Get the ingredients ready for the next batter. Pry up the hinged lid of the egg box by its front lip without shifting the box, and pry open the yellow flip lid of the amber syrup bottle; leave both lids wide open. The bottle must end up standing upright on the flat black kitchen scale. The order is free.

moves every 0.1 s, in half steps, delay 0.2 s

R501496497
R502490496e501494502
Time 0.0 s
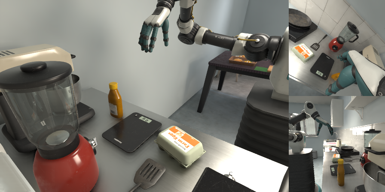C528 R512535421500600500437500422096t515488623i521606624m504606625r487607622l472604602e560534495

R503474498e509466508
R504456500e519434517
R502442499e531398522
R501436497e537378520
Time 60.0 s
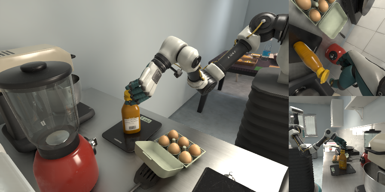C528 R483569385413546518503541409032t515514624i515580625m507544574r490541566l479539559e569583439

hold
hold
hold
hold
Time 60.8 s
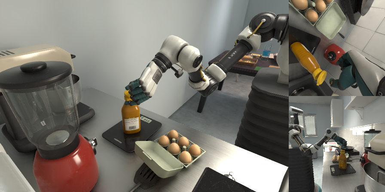C528 R484569383413546518503541409032t515515624i515579625m507544574r490541566l479539559e569583436

hold
hold
R501496511496494500500t500496500i500504500
R503494521490488499500t500491500i500509500
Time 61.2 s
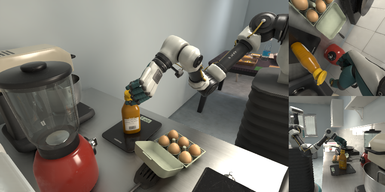C528 R484569383413546518503541409032t515515624i515579625m507544574r490541566l479539559e569583436

R505494529486484499500
R506494531483484498500
R504498532483482498500
R504504532486484499500
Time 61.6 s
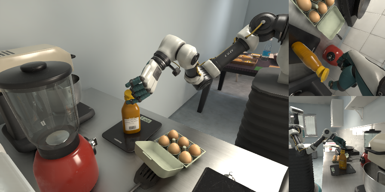C528 R484569387412547508510534407044t515507624i515588625m507544574r490541566l479539559e566581449

R505518529492488498500
R504528523
R503528505
R502520492
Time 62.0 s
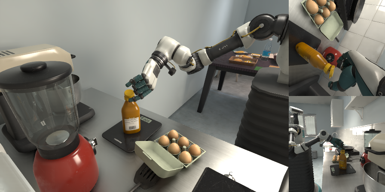C528 R484571393413548496519526405045t515506624i515588625m507544574r490541566l479539559e563571474

R503508482
R503496482
R505488485
R505484488
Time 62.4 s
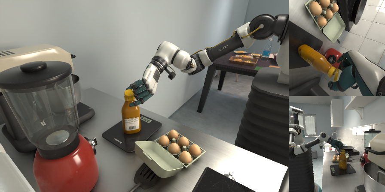C528 R485575392413549495519526405045t515506624i515588625m507544574r490541566l479539559e565572475

R506484487
R505484485
R506484483
R505482481t500500501
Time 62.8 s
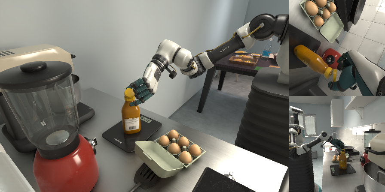C528 R485573389413549496519526405046t515505624i515588625m507544574r490541566l479539559e565575470

hold
R504494495
hold
R504496500498500501500
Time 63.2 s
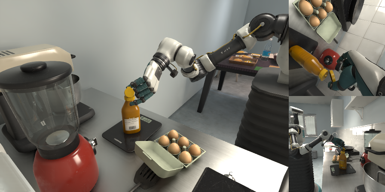C528 R486571387413549496519526405046t515505625i515588625m507544574r490541566l479539559e565577464

hold
hold
hold
R501494495
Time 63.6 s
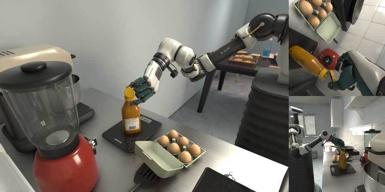C528 R486571387413548495519526405046t515505625i515588625m507544574r490541566l479539559e565577464

R502490487
R503488482
R506488478
R508492477
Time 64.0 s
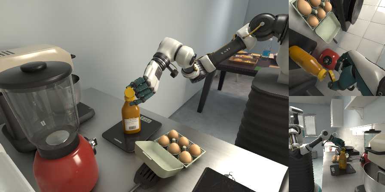C528 R486570385413548495519526405046t515505625i515588625m507544574r490541566l479539559e565578462

R508494477
R507496475
R507498475
R508502477
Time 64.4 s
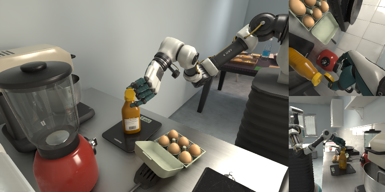C528 R487569381413548495519526405046t515505625i515588625m507544574r490541566l479539559e566580454

R509504479
R508504482
R505504485
R505502493
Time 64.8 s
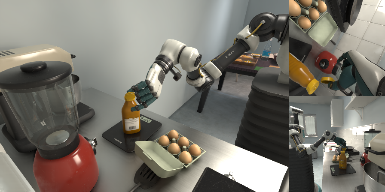C528 R488570376413548495519526405046t515505625i515588625m507544574r490541566l479539559e569584445

hold
hold
R507480508t500493500i500508500
R512464514t500483498i500517498
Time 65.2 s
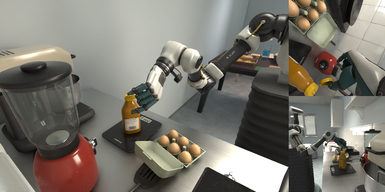C528 R488571375413548495519526405046t515505625i515588625m507544574r490541566l479539559e569584444

R526452525
R537450532
R544450537
R544450537
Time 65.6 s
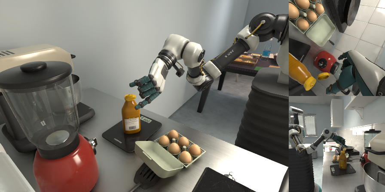C528 R491565378413548495519526405069t515490623i515604624m507544574r490541566l479539559e567582447

R538458531
R529466523
R518480511
hold
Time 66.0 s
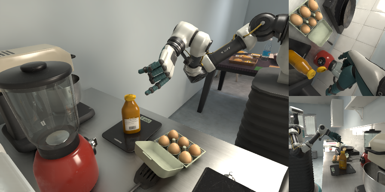C528 R499556385412548495519526405071t515488623i515605623m507544574r490541566l479539559e564576460

hold
hold
hold
hold
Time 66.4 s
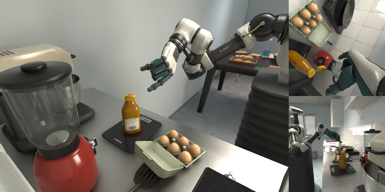C528 R500555386413548495519526405071t515488623i515605623m507544574r490541566l479539559e562574463

R501496497
hold
hold
hold
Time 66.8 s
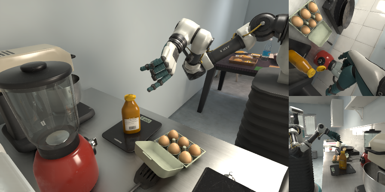C528 R499555386413548495519526405071t515488623i515605623m507544574r490541566l479539559e562574463

hold
hold
hold
hold
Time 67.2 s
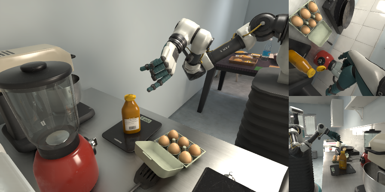C528 R499555386413548495519526405071t515488623i515605623m507544574r490541566l479539559e562574463

hold
hold
hold
hold
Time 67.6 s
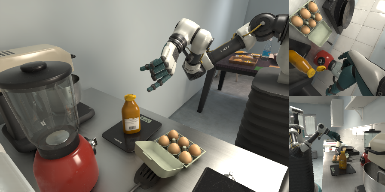C528 R499555386413548495519526405071t515488623i515605623m507544574r490541566l479539559e562574463

hold
hold
hold
hold
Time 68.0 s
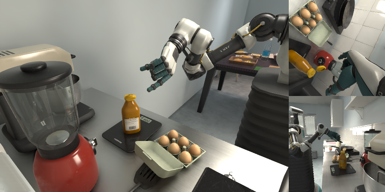C528 R499555386413548495519526405071t515488623i515605623m507544574r490541566l479539559e562574463

hold
hold
hold
hold
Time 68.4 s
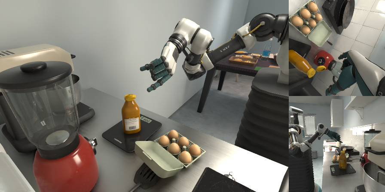C528 R499555386413548495519526405071t515488623i515605623m507544574r490541566l479539559e562574463

hold
hold
hold
hold
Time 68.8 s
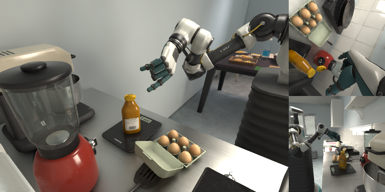C528 R499555386413548495519526405071t515488623i515605623m507544574r490541566l479539559e562574463

hold
hold
hold
hold
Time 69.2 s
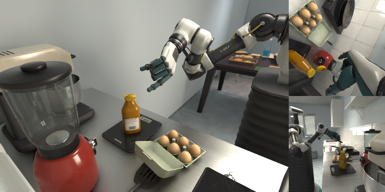C528 R499555386413548495519526405071t515488623i515605623m507544574r490541566l479539559e562574463

hold
hold
hold
hold
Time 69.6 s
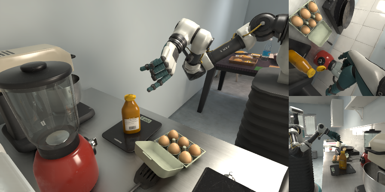C528 R499555386413548495519526405071t515488623i515605623m507544574r490541566l479539559e562574463

done
